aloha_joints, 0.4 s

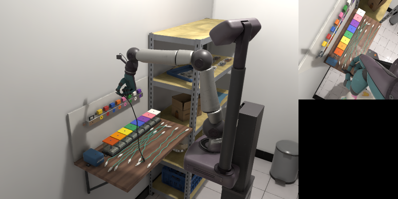R joints -18 15 -9 78 8 76 106, 554 145 1280, 23 69 -69, 1 -71 -71, 0, tips 18 36 106, 19 56 108, 7 45 63, -10 43 56, -22 42 51. Torso joints 760. Base. Camera -328 1153 1854, 51 -76 -41, -83 -56 0
[-0.318, 0.256, -0.160, 1.357, 0.140, 1.323, 1.856, 0.00, 0.018, 0.036, 0.106, 0.019, 0.056, 0.108, 0.007, 0.045, 0.063, -0.010, 0.043, 0.056, -0.022, 0.042, 0.051, 0.760, 0.000, 0.000, 0.000]

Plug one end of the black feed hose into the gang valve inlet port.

[-0.296, 0.481, -0.150, 1.357, 0.180, 1.099, 1.816, 0.00, 0.021, 0.050, 0.097, 0.022, 0.041, 0.097, 0.007, 0.045, 0.063, -0.011, 0.044, 0.055, -0.021, 0.041, 0.052, 0.760, 0.000, 0.000, 0.000]
